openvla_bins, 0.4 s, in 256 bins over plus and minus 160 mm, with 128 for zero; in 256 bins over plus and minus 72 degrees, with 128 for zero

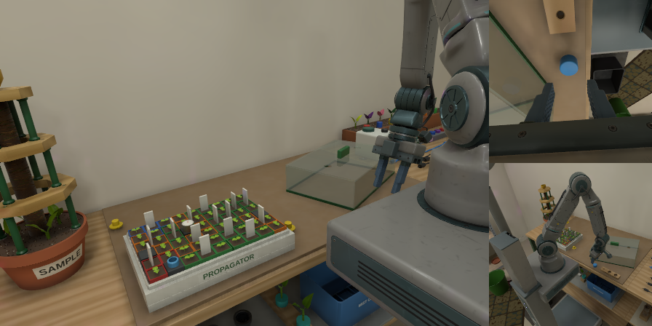R 367 59 796, -22 96 17, 49 26 -83, 43. Camera 1206, -7 -94 -34

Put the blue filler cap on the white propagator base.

129 145 134 128 128 128 99
